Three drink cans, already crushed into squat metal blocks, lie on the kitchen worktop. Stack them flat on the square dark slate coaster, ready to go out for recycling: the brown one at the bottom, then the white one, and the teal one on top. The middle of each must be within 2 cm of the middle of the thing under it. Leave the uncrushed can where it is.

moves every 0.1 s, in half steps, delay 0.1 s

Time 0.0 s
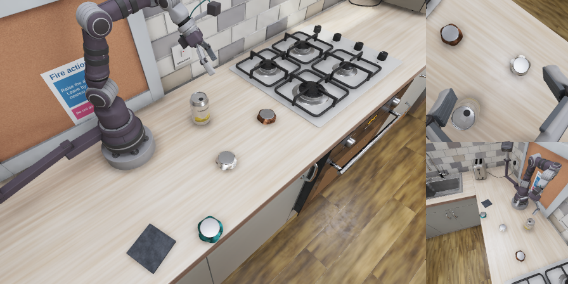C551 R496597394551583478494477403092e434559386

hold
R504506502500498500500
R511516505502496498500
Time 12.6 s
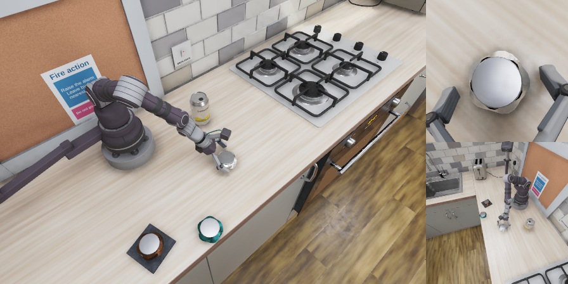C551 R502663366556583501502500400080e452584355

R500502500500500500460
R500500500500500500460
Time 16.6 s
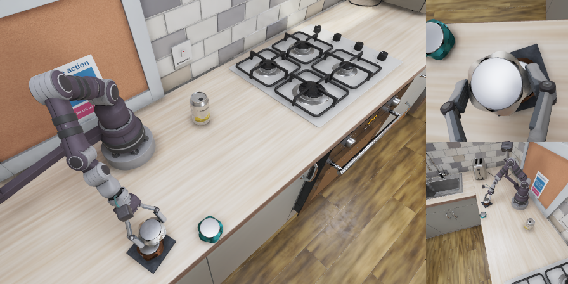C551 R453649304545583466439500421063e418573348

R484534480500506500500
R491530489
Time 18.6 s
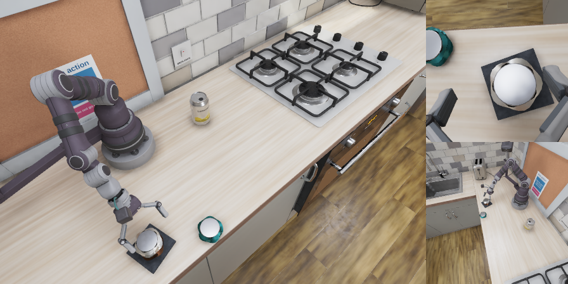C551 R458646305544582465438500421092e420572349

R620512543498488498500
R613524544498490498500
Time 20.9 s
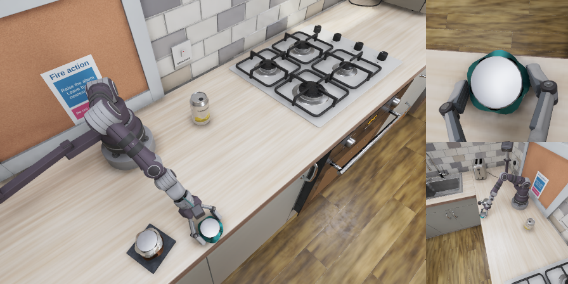C551 R488663311549581467445500417064e439589342

R500500500500500500490
R500500500500500500490
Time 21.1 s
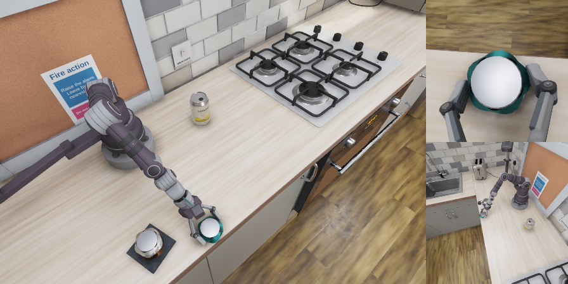C551 R488663311549581468445500417064e439588342

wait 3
R500490500
R498478500
R490456497500502500500
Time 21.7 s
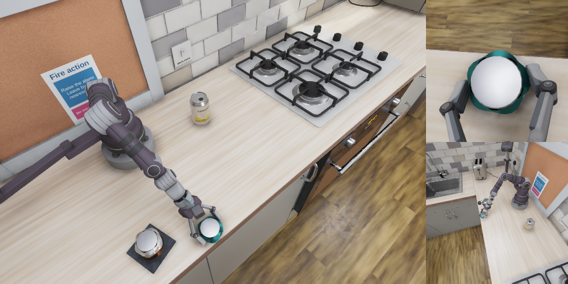C551 R488663311549581467445500417064e438587343

R478438495
R457426489500504500500
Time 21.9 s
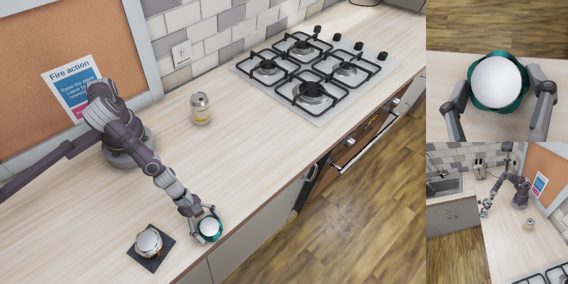C551 R487659311549581467444500417064e437584344

R435426484500504500500
R416434478500506500500
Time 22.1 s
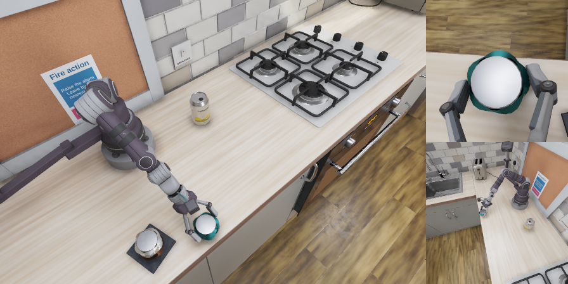C551 R485654310549581467444500417064e435581344

R406446474500506500500
R408462475500508500500
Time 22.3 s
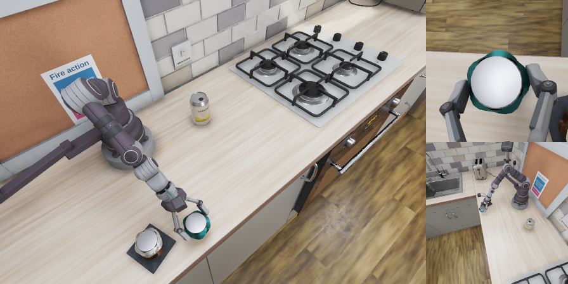C551 R479648309549581466443500418064e430576346

R418474480
R437486484500506502500
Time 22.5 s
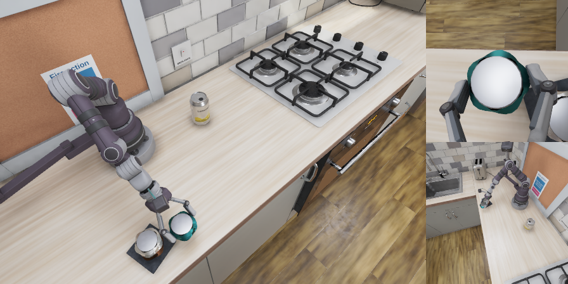C551 R469644306548581465441500420064e424572349

R459492489
R479496493
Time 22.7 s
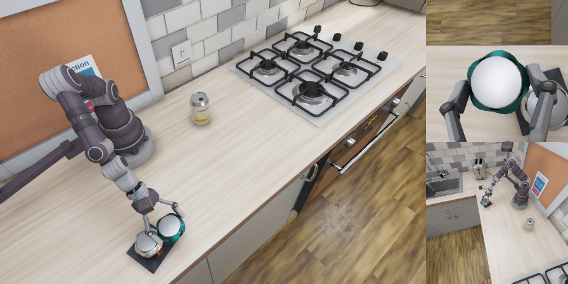C551 R465643305547581464440500420064e422571349

hold
hold
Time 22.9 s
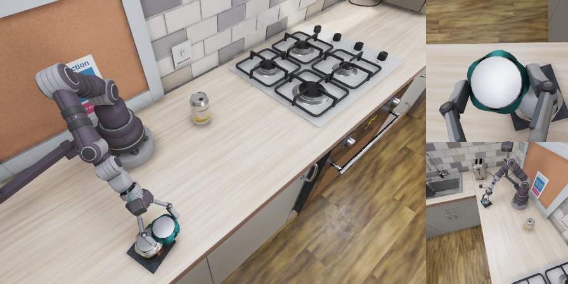C551 R462642304546581464439500421064e421571350

R498500500
hold
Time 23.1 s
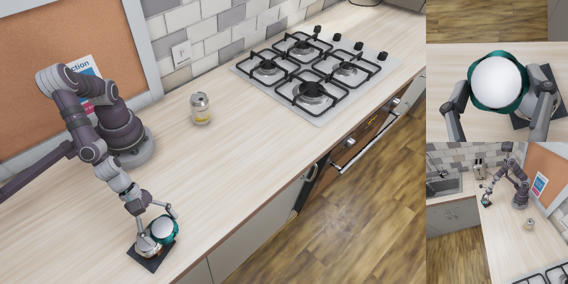C551 R462642304546581464439500421064e421571350

hold
R490500497
R479502493500502498500
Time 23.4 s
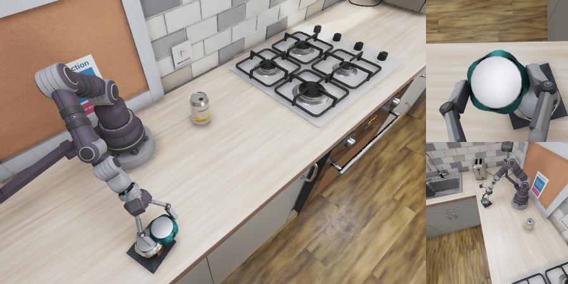C551 R462642304546581464439500421064e421571350

R461506489500504498500
R449512488500506500500
